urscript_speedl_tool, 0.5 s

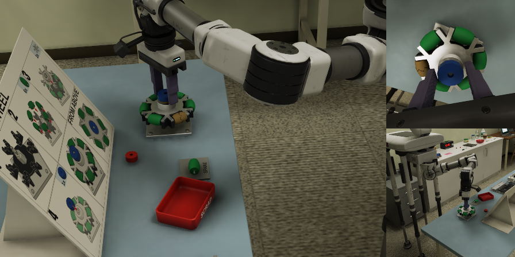R -105 727 1194, 1 100 0, -60 0 80, 44. Base. Camera 810, -4 57 82, 100 6 0

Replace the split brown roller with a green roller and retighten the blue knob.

speedl(in_tool([0.000, -0.001, 0.000, 0.00, 0.01, 2.02]), a=5)
rq_move(152)
set_base([0.000, 0.000, 0.000])
